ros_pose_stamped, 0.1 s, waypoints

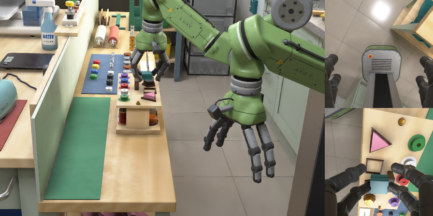R 255 -489 159, -5 -16 -99, 93 -37 1, 39, tips 18 -27 147, 18 27 147, -18 22 147, -18 -21 147. L 387 38 162, 0 0 -100, 0 -100 0, 126, tips 18 74 147, 18 -74 147, -18 -74 147, -18 74 147. Base. Camera 1023 626 636, -55 -74 -40, -81 58 4
right_pose: {position: {x: 0.2551, y: -0.4885, z: 0.1587}, orientation: {x: 0.825, y: 0.559, z: -0.068, w: 0.054}}
right_gripper: {position: 0.0389}
right_thumb: {thumb_x: 0.0184, thumb_y: -0.0274, thumb_z: 0.1467}
right_index: {index_x: 0.0184, index_y: 0.0275, index_z: 0.1466}
right_middle: {middle_x: -0.0184, middle_y: 0.0216, middle_z: 0.1474}
right_ring: {ring_x: -0.0184, ring_y: -0.0215, ring_z: 0.1473}
left_pose: {position: {x: 0.3869, y: 0.0383, z: 0.1619}, orientation: {x: -1.000, y: 0.000, z: 0.001, w: 0.001}}
left_gripper: {position: 0.1261}
left_thumb: {thumb_x: 0.0184, thumb_y: 0.0740, thumb_z: 0.1466}
left_index: {index_x: 0.0184, index_y: -0.0741, index_z: 0.1465}
left_middle: {middle_x: -0.0184, middle_y: -0.0741, middle_z: 0.1465}
left_ring: {ring_x: -0.0184, ring_y: 0.0741, ring_z: 0.1465}
base: {forward: 0.0000, left: 0.0000, turn_left: 0.000}

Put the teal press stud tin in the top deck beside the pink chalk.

right_pose: {position: {x: 0.2490, y: -0.4791, z: 0.1410}, orientation: {x: 0.842, y: 0.532, z: -0.072, w: 0.048}}
right_gripper: {position: 0.0388}
right_thumb: {thumb_x: 0.0184, thumb_y: -0.0269, thumb_z: 0.1467}
right_index: {index_x: 0.0184, index_y: 0.0270, index_z: 0.1466}
right_middle: {middle_x: -0.0184, middle_y: 0.0076, middle_z: 0.1427}
right_ring: {ring_x: -0.0184, ring_y: -0.0074, ring_z: 0.1426}
left_pose: {position: {x: 0.3868, y: 0.0382, z: 0.1622}, orientation: {x: -1.000, y: 0.000, z: 0.001, w: 0.000}}
base: {forward: 0.0008, left: 0.0000, turn_left: 0.000}
